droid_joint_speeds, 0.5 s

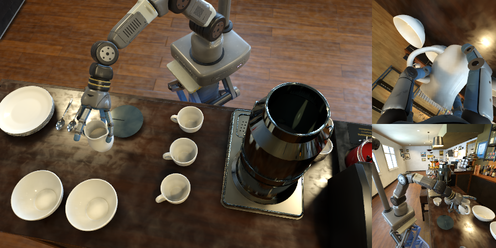R joints 78 29 74 37 34 -139, 216 -567 168, 47 -63 -62, 79 61 -1, 55, tips 0 -14 124, 69 0 123, 0 55 127, -72 0 123. Torso joints 294. Camera 729 -554 938, -42 25 -87, 57 82 -4

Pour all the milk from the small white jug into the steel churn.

[0.00, 0.00, 0.00, 0.01, -0.01, -0.01, 0.68, 0.000, 0.000, 0.000, 0.000, 0.000, 0.000, 0.000, 0.000, 0.000, 0.000, 0.000, 0.000, 0.094]
